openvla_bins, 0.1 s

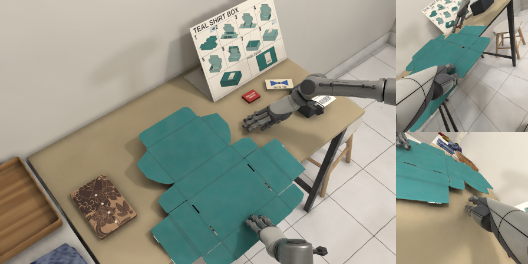R 284 -9 1513, -8 65 76, -98 8 -16, 39, tips 31 105 101, 29 155 104, 5 165 110, -19 157 105. L 221 360 1219, 0 66 75, 34 71 -62, 40, tips 30 -105 101, 29 -155 104, 5 -167 108, -19 -156 105. Base. Camera 1148, 1 -64 -77

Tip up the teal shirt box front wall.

128 128 128 128 128 128 96 128 128 128 128 128 128 128 128 128 128 128 128 128 128 129 128 128 128 97 128 128 128 128 128 128 128 128 128 128 128 128 128 128 128
